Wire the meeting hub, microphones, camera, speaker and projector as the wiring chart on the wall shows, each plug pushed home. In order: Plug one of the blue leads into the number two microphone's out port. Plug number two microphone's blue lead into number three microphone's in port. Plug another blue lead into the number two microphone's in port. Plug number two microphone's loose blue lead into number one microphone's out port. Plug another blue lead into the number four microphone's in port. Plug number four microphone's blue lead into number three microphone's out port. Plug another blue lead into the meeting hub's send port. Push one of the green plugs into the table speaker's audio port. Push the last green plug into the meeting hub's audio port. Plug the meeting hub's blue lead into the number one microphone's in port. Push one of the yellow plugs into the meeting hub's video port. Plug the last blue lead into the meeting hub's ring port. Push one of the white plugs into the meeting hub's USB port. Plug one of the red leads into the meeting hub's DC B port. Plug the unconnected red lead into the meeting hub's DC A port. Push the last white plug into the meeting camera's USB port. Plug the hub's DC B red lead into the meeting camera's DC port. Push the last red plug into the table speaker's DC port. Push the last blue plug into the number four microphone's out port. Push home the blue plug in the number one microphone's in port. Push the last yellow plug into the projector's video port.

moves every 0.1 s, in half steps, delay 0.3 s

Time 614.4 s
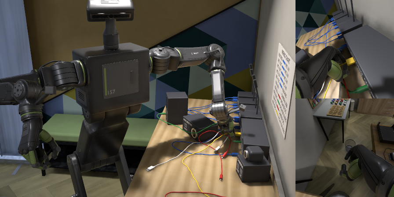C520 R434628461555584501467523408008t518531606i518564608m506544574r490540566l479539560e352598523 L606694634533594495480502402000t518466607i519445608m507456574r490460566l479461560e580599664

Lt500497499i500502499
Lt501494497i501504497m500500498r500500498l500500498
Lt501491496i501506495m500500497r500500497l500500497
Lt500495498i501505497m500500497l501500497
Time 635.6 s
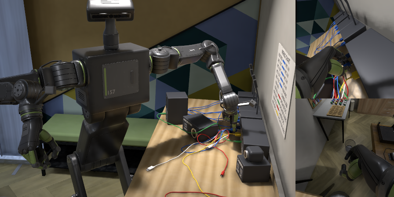C520 R434628461555584501467523408008t518531606i518564608m506544574r490540566l479539560e351597523 L608688644511599502480504402009t518468625i524444626m506445624r490457556l478459551e574596672

L501498498
L505498497
L508498497
L508498497t507443462m498524485
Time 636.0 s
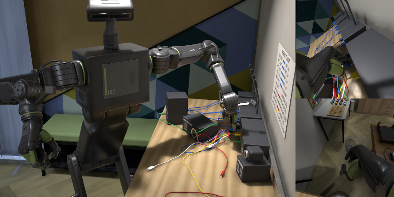C520 R434628461555584501467523408008t518531606i518564608m506544574r490540566l479539560e351597523 L608688644511599502480504402009t518468625i524444626m507445624r490457556l478459551e574596672

L507498498
L506500500
L506500500
hold
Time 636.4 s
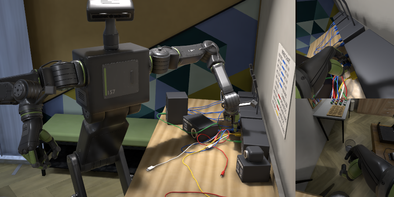C520 R434628461555584501467523408008t518531606i518564608m506544574r490540566l479539560e351597523 L610688643511599502480504402009t518468625i524444626m506445625r490457556l478459551e575596672

hold
hold
Lt507443462
hold
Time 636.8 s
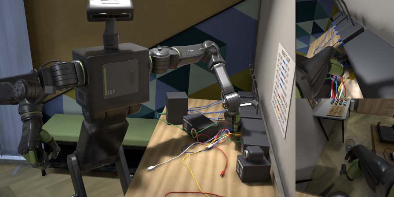C520 R434628461555584501467523408008t518531606i518564608m506544574r490540566l479539560e351597523 L610688643510599502480504402009t517468625i524444626m506445625r490457556l478459551e575596671

hold
L504498498504492498500t508442459i492532482m498525484
L505500497510486498500t508441458i492532481
L504500495514488496500
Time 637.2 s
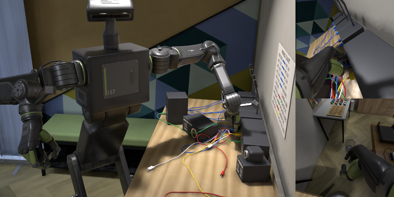C520 R434628461555584501467523408008t518531606i518564608m506544574r490540566l479539560e351597523 L611688643510599502480504402009t516468625i524444626m506445625r490457556l478459551e575596671

L505500497514496496500
L504502498511500496500
L506502500m497527482
L506502500494500500500
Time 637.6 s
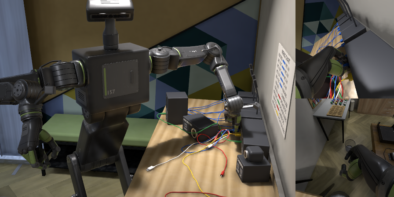C520 R434628461555584501467523408008t518531606i518564608m506544574r490540566l479539560e351597523 L611688643511599510488511401009t514468625i524445626m507444626r490457556l478459551e578597667

L506502500486500501500
L506502500480500501500
L506500500479502503500
L506498500480502501500
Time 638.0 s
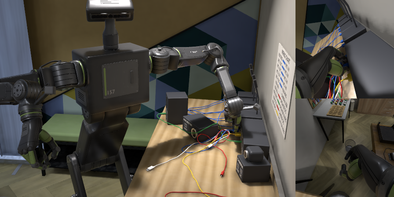C520 R434628461555584501467523408008t518531606i518564608m506544574r490540566l479539560e351597523 L611689643512599510488512401009t513467625i524445626m507443626r490457556l478459551e579598665

Re500498500 L505496497486500501500e481500525
L505498497496500502500
L505498494504502498500
L505498494510502498500
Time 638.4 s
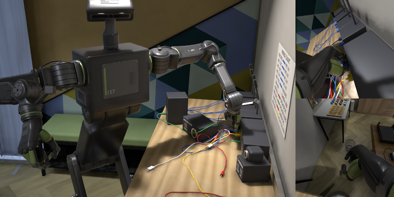C520 R434628461555584501467523408008t518531606i518564608m506544574r490540566l479539560e351597523 L611689643510599497488498401009t513468625i524445626m507443626r490457556l478459551e575596671

L505500494510500498500
L505500494
hold
hold
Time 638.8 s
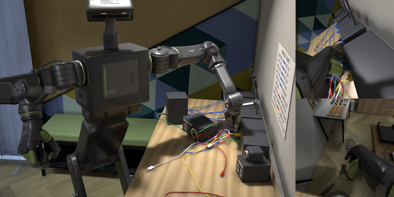C520 R434628461555584501467523408008t518531606i518564608m506544574r490540566l479539560e351597523 L611689643510599501488502401009t512468625i524445626m507443626r490457556l478459551e575597671

hold
Lt513442458m497529481
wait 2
L508498494504496498500
L512498492510492498500
L515498492513494498500
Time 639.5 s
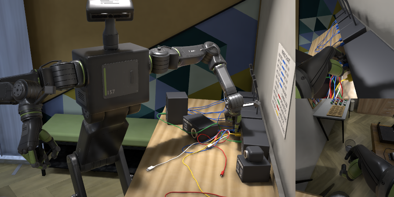C520 R434628461555584501467523408008t518531606i518564608m506544574r490540566l479539560e351597523 L611689643510599503488504401009t513468625i524445626m507443626r490457556l478459551e576597670

L511498494514498499500
L512500495511500496500
L512502495
L514502496496500499500
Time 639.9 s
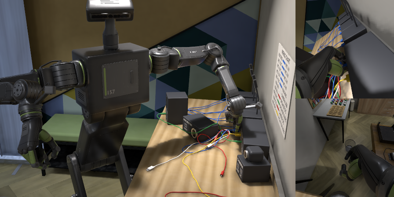C520 R434628461555584501467523408008t518531606i518564608m506544574r490540566l479539560e351597523 L612689643510599510492511401009t512467625i524445626m507442626r490457556l478459551e579598666

L514502496486502501500
L514502496479502500500t516442458m497530479
L514500496477502499500
L515498495480500499500
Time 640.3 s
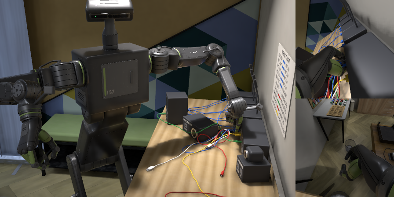C520 R434628461555584501467523408008t518531606i518564608m506544574r490540566l479539560e351597523 L612689643510599512493512401008t511467624i524445626m507442626r490457556l478459551e580598664

L515498495484500500500
L517500493494502498500
L516500490503502497500
L518500489508502497500
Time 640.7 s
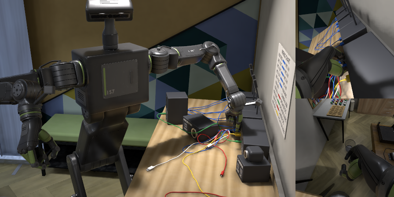C520 R434628461555584501467523408008t518531606i518564608m506544574r490540566l479539560e351597523 L613689643509600498493499400008t511467624i524446626m506442626r490457556l478459551e576597670

L518500489508500497500t514442459i492529483m498529481
hold
hold
hold
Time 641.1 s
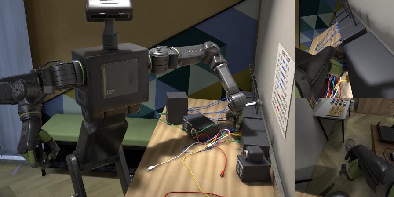C520 R434628461555584501467523408008t518531606i518564608m506544574r490540566l479539560e351597523 L613689643509600503492503400008t510468624i524446626m506442625r490457556l478459551e577597669

hold
hold
L513502491
L513502488
hold
L513502485
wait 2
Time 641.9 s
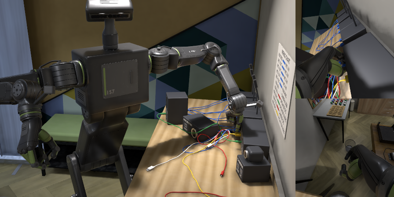C520 R434628461555584501467523408008t518531606i518564608m506544574r490540566l479539560e351597523 L613689643510599504493505400008t509467624i524446626m506442626r490457556l478459551e578597667

hold
hold
L505500494t508466486i496516493m499517492
L500500500t500501500i500501500m500501500
L499500502t500502500i500498500m500498500
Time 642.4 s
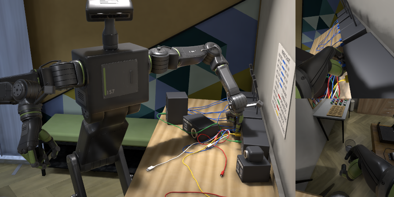C520 R434628461555584501467523408008t518531606i518564608m506544574r490540566l479539560e352597523 L613689643510599504493505400008t509467624i524446626m506442626r490457556l478459551e578598667

Lt500503499i500496499m501496499
Lt502507499i500489499m501490499r500501502l500501501
L498496499t505506500i499488499m501489499r500502504l500501504
L495486503t505502501m501490500r500501503l500501503
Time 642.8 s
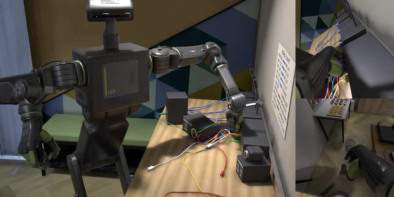C520 R434628461555584501467523408008t518531606i518564608m506544574r490540566l479539560e351597524 L613689643511599503492504400013t509470625i524444626m505440626r490457556l478459551e577597668

L490474505i499498500r500501506l501501505
L479466506500500494500t502497500m500500501l501501504
L468466507498500487500m500505500r500501505l501501504
L465474507499500486500i500501500r500500502
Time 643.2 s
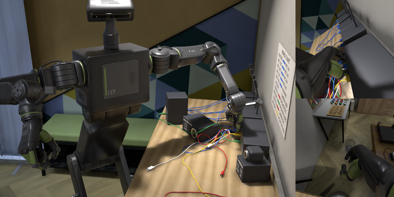C520 R434628461555584501467523408008t518531606i518564608m506544574r490540566l479539560e351597524 L613687643511599503492504400030t514475624i523432625m506429625r490459560l478460554e577597669

L471484506501500487500m500504500r500500502
L483492504l500500501
L496498502500500497500
L501500498
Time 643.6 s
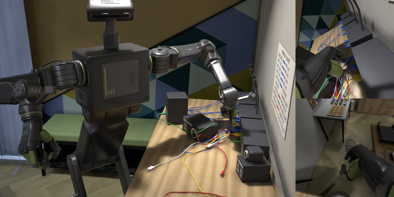C520 R434628461555584501467523408008t518531606i518564608m506544574r490540566l479539560e351597523 L607681644519598502492504400025t515473624i523434625m506433625r490460565l479461559e572595675

hold
L500498500
hold
hold
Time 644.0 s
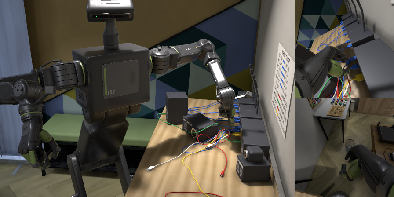C520 R434628461555584501467523408008t518531606i518564608m506544574r490540566l479539560e351597523 L606680645521598502493504400024t515473624i523434625m506434625r490459566l478461560e571595677

hold
Lt500501500i500498501
Lt500509502i499489503m499508494
Lt500523502i496475502m499521476
Lt500533500i494467499m500522459
Lt500530497i494473496m501512463
Li495485496m501501476
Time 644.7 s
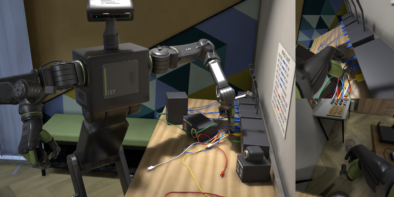C520 R434628461555584501467523408008t518531606i518564608m506544574r490540566l479539560e351597523 L606680645521598502493504400027t515475625i523430626m506436624r490459566l478461560e571595677

Lm500500489
hold
Lm500500497
hold
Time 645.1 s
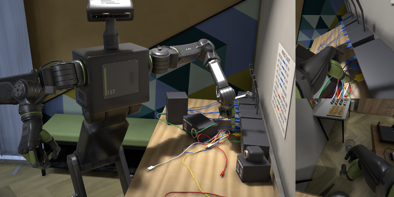C520 R434628461555584501467523408008t518531606i518564608m506544574r490540566l479539560e351597523 L606680645521598502493504400068t515509624i516396624m506457581r490459566l478461560e571595677

Lt500496501i500503501
L500508500498506496500t500485501i500518498
L498522499498514487500e499504504
L497528500496518483500t500488497i500514492
L498526499495518485500t500492492i501512485
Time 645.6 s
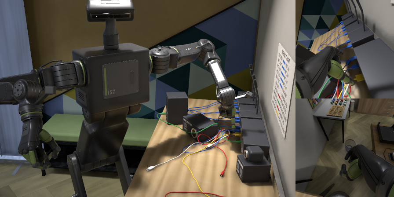C520 R434628461555584501467523408008t518531606i518564608m506544574r490540566l479539560e351597523 L606680645521598502493504400070t515511623i515395624m506456575r490459566l478461560e571595677

L500516500495512490500t501488484i501511487
L500506500498504496500t501491485i501510491
Lt501489490i501509498
L500498500t501489496i502512500
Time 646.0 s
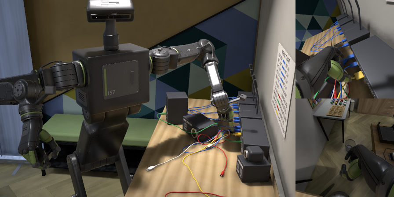C520 R434628461555584501467523408008t518531606i518564608m506544574r490540566l479539560e351597523 L606685644530595496481502402042t515493622i515418616m506456575r490459566l478461560e570595677

Lt501490499i501511500
Lt501491499i501505499
Lt501494500i500503500
Lt500494500
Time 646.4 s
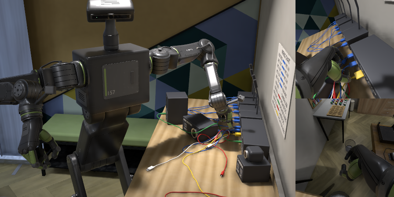C520 R434628461555584501467523408008t518531606i518564608m506544574r490540566l479539560e351597523 L606686644532595495480502402021t516480607i517431608m506456575r490459566l478461560e570595677

Lt500501499i501506498m500500499l501500499
Lt500503500i500501500m500500499l501500500
L500500500t501498498i501504498
L501508498t502484493i503513493m500500498r500500498l500499498
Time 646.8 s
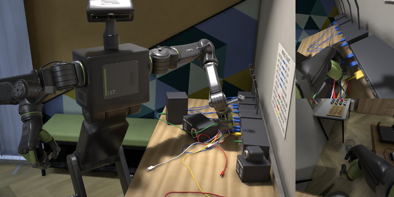C520 R434628461555584501467523408008t518531606i518564608m506544574r490540566l479539560e351597523 L606686644532595495480502402008t517470607i518437608m506456575r490459566l478461560e570595677

L503520497t500497500i500501500m500500501r500501500l500499500
L504526495i498494503r500500501l500500501
L503524497t499506504r500500501
L501520498
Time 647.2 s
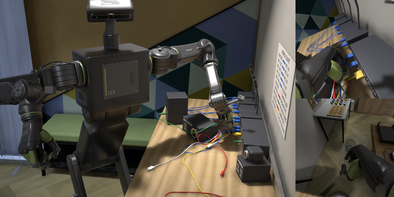C520 R434628461555584501467523408008t518531606i518564608m506544574r490540566l479539560e351597523 L606687644532595495480502402001t518466604i521444605m506456573r490459566l479461559e571595677

L500518500i499499500
hold
L500502500
L500500500
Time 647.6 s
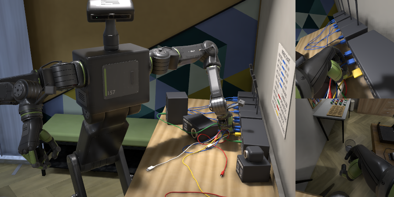C520 R434628461555584501467523408008t518531606i518564608m506544574r490540566l479539560e351597523 L607692644532595495480502402005t518467606i519438608m506456574r490460566l479461560e574596673

hold
hold
Lt500495500i501505500
L501498498
L504498498i501505500
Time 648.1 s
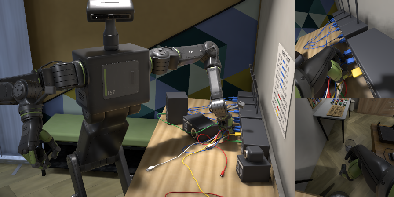C520 R434628461555584501467523408008t518531606i518564608m506544574r490540566l479539560e351597523 L607694644532595495480502402005t518468607i518438608m506456574r490460566l479461560e575597672

Li500505500
Li500505500
L500498500498500499500t500503499i500501499
Lt501498498i501504498m500500498r500500499l500500499
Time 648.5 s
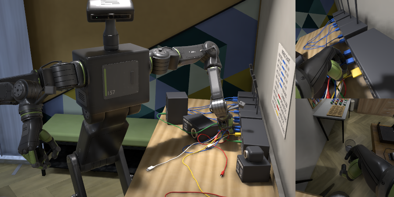C520 R434628461555584501467523408008t518531606i518564608m506544574r490540566l479539560e351597523 L607694644532595495480502402000t518463607i519443608m506456574r490460566l479461560e575597672

Lt501494497i501507496m500500497r500500497l501500497
Lt501493497m500500497
Lm500500497r500500497l501499497
Lt500497498i501504498m500500497r500500497l501500497
